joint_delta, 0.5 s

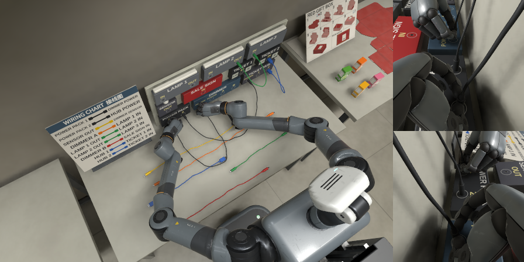R joints 47 34 -68 68 14 -1 -5, 735 -40 43, 77 5 -64, 12 97 22, 1, tips 16 31 108, 24 53 110, 6 45 64, -14 43 57. L joints 47 47 -72 73 28 5 -13, 736 139 44, 77 -2 -64, -14 97 -21, 0, tips 17 -34 108, 25 -56 109, 6 -45 63, -14 -43 56. Torso joints 642. Base. Camera 128 351 1279, 37 -22 -90, -51 -86 0

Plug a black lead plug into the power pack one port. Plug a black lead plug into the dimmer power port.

R497501503504498498499499t505526485i498477480m500500500r500500499 L511495490487505506503500t505475484i498522482m500500500r500501501 B500500500
